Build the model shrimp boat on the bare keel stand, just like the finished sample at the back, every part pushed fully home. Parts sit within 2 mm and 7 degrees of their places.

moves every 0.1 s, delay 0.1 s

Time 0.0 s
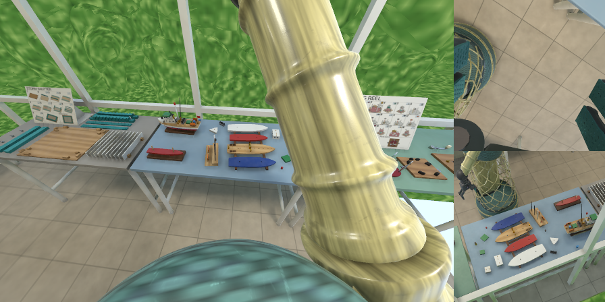C545 R591634345500600500599500516112e509489330

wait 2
R501501503501499500500
R502503509502497499500
R504505515502495498500e507500503
R505506520503493497500e511499504
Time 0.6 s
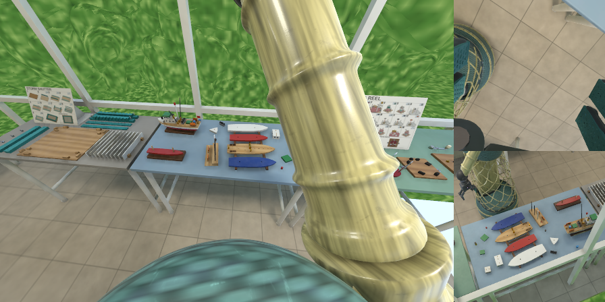C545 R592634347500600501598499518112e510490331

R507508525504492496500e514498505
R508509530505490496500e517499506
R508510536506489495500e520499506
R508511541507488494500e523498507
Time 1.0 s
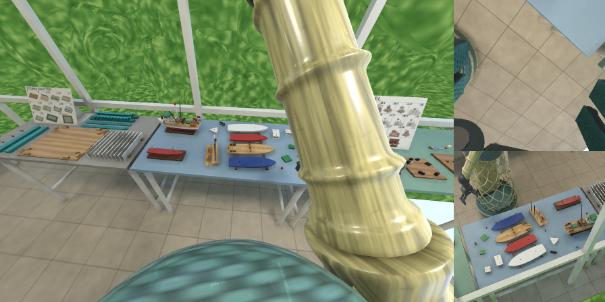C545 R596638360506600508594492532112e519489334

R507511545508487493500e526498507
R507510548508487492500e530498507
R507509551508488491500e533498507
R506508554508488490500e536499507
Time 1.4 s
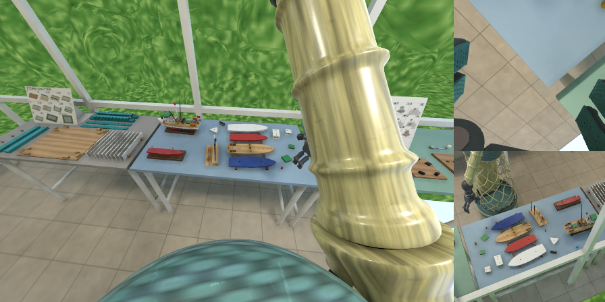C545 R599644381514597520585478548112e530490338

R506506555507488489500e538500507
R505502555506489489500e541500506
R504499554506490489500e544501504
R501498552504491489500e546502503
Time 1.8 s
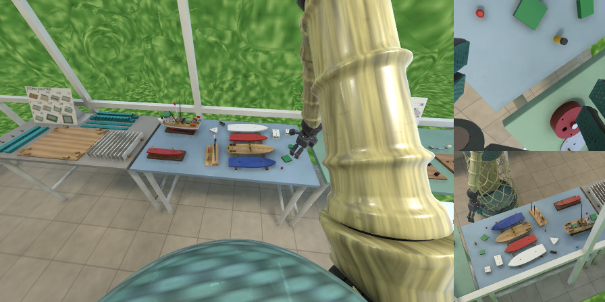C545 R602647405525591532570460559112e547491341

R494496547502492491500e539504503
R486496540500492492500e523507505
R478495535497492493500e521507504
R474492530495492495500e524507503
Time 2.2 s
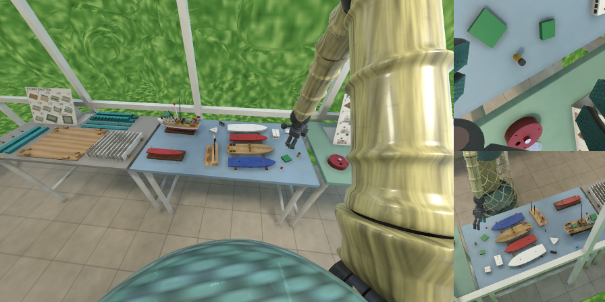C545 R598646424533587536556451567112e564493342

R475490525494493496500e528506501
R477487521493493498500
R477485518492493500500
R476481515491493501500
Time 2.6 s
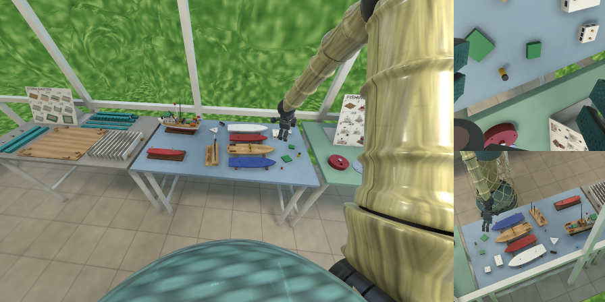C545 R587641435533589530545457578112e578496342

R476478511491493502500
R478476508490492504500e530508496
R480475506490492505500e532509495
R482475504490492506500
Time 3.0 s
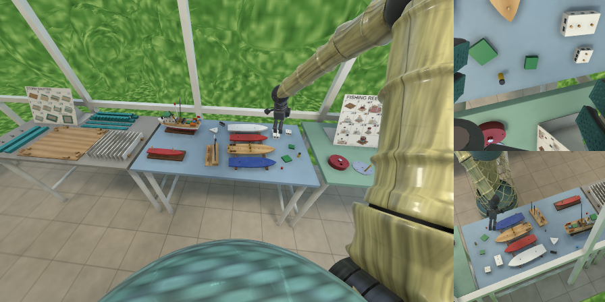C545 R578632439528594522538469587112e587498340

R483474502490491507500
R484473501491491507500
R486474500493492507500e522508495
R489476499494492508500
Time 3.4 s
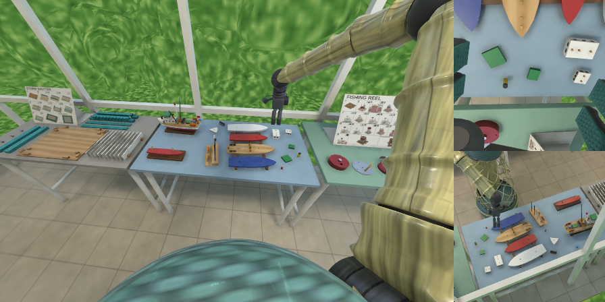C545 R571620440517598510527485595112e598501338

R492478498494493508500
R493479498495494506500
R493482498496494505500
R494486498497495504500
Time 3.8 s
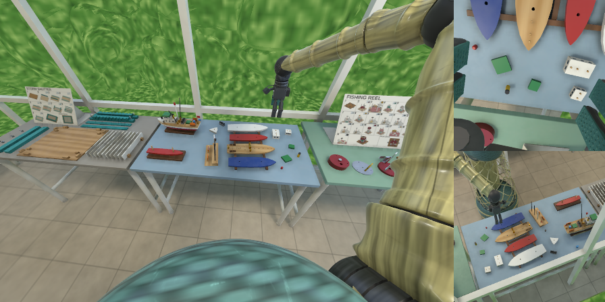C545 R566610440505600503517496598112e605504336

R497491499498497503500
R499495499499499502500
hold
hold
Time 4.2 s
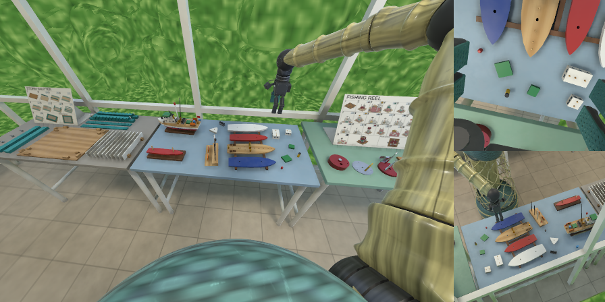C545 R565605440500600500512500599112e607505335

hold
R499499500
R499499500
hold
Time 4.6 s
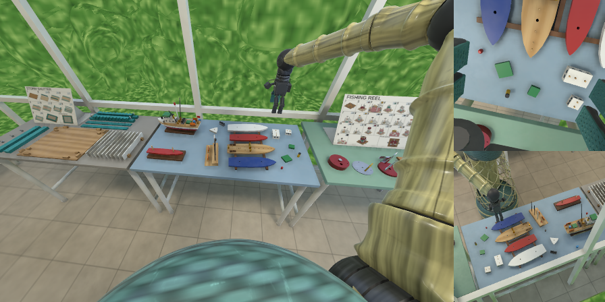C545 R565605440500600500513500599112e607505335

hold
R499500500
R499504500e502507501
R499510499e503514500
R500517499e501518500
R500521500e500520501
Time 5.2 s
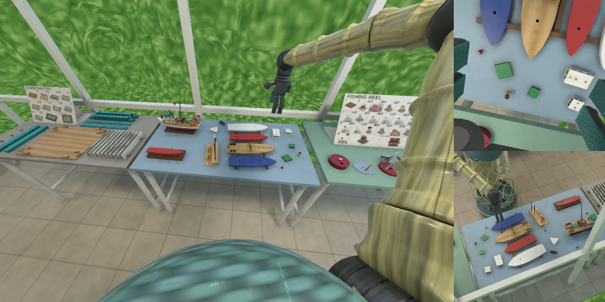C545 R565605439500600500513500599112e608506335

R499525500e500522502
R499523500e500521501
R499520500e500520500
R499518499e500519500
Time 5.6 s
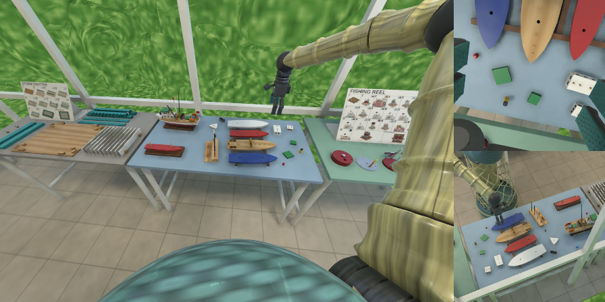C545 R565607440500600500513500599112e608506336

R499517499e500519500
R500518500e500519500
R500518500e500519500
R499519500e500519500
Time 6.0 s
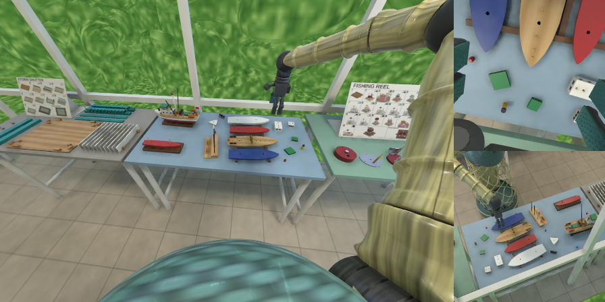C545 R565607440500600500513500599112e608507336

R499519499e500519500
R499519499e500519500
R500518500e500519500
R500516500e500519500
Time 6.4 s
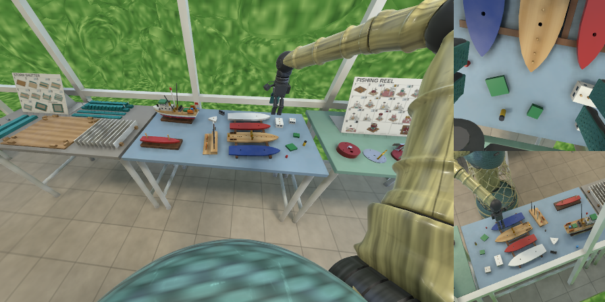C545 R565607440500600500513500599112e608507336

R499517500e500519500
R499518499e500519500
R500518499e500519500
R500513500e500518499
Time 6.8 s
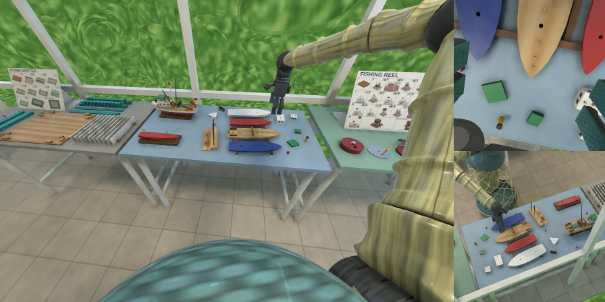C545 R565607439500600500513500599112e608507336

R499507500e500511499
Re500504500
hold
hold
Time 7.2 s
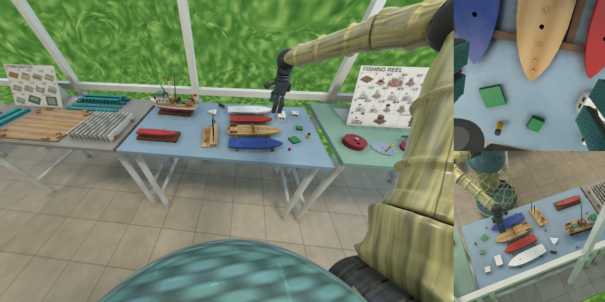C545 R565605440500600500513500599112e608505335

hold
B503500502
B514500507
B528500514
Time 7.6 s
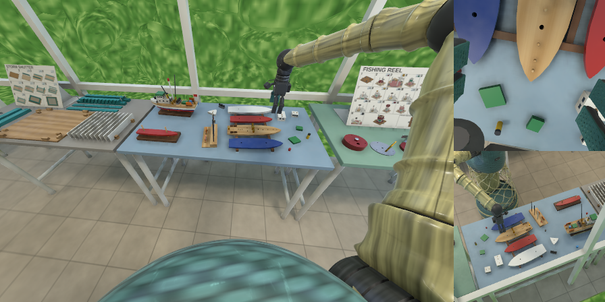C545 R565605440500600500513500599112e608505336

B540501520
B546501523
B546501522
B540501520
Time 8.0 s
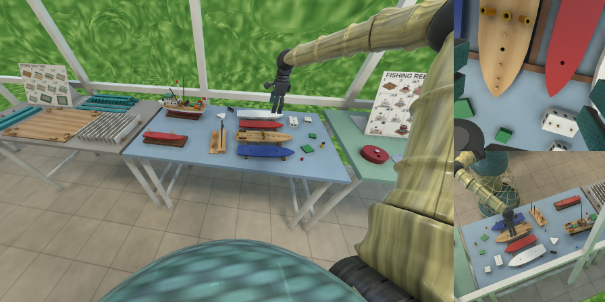C545 R565606439500600500513500599112e607505338

B528500514
R500498498 B514500506
hold
hold
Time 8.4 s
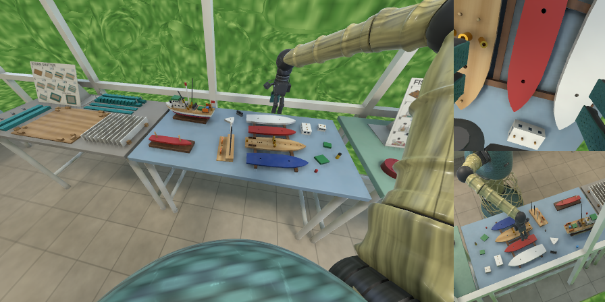C545 R565606439500600500513500599112e608505335

hold
hold
hold
hold
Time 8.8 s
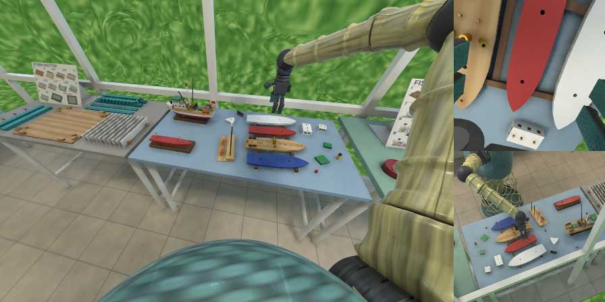C545 R565605439500600500513500599112e608505335

hold
hold
hold
R500513501500500500482
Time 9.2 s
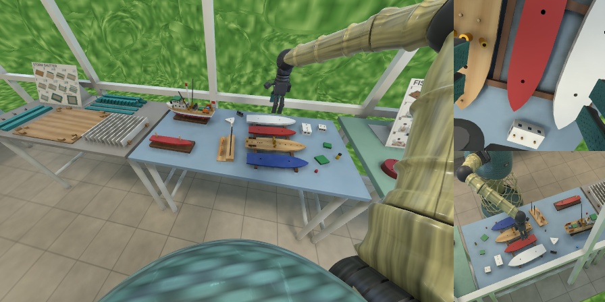C545 R565605440500600500513500599112e608505335

R501527502
R501540503500499500500
R501546502500499500500
R501548502e499522515
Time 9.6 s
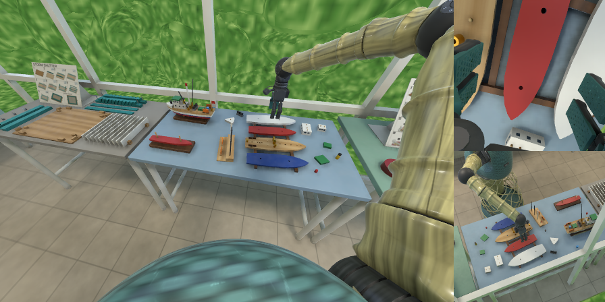C545 R565616440500600500512500599094e608510339

R501546502e499523515
R501539501e498519512
R500530500e498514509
R500515500e499508505
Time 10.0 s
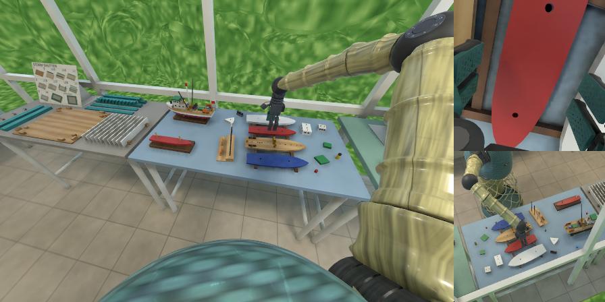C545 R566636441500600499512501599094e606519345

Re500502501
R499499499500499500500
R499499499
hold
